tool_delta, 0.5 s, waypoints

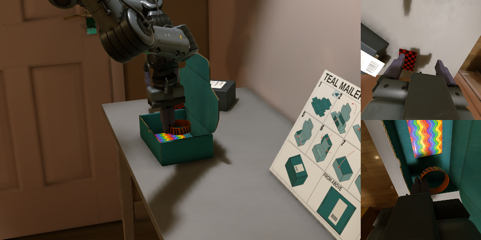R -55 619 1568, 3 100 1, 95 -3 32, 5. L -83 611 1925, 1 100 0, -98 1 -22, 83. Base. Camera 706, -1 36 93, 100 4 0

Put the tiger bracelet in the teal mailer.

R500498567499501500501 L422448535499500505500 B500500500
